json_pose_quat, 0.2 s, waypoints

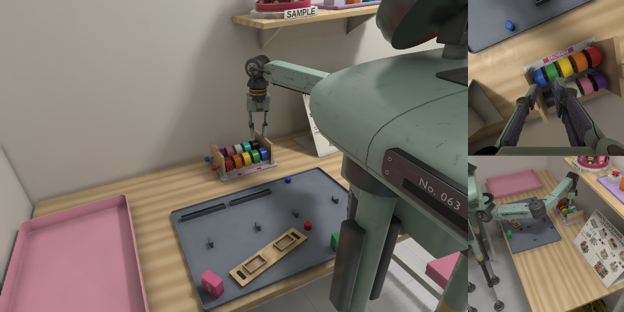R 833 20 149, 0 3 -100, 31 95 3, 30. Base. Camera -148 392 668, 83 -23 -51, -30 -95 -7
{"arm": {"position": [0.833, 0.020, 0.149], "rotation": [0.004, -0.155, -0.988, -0.015], "gripper": 0.030}, "base": [0.000, 0.000, 0.000]}

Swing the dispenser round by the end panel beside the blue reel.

{"arm": {"position": [0.850, 0.004, 0.153], "rotation": [0.000, -0.073, -0.997, -0.010]}}
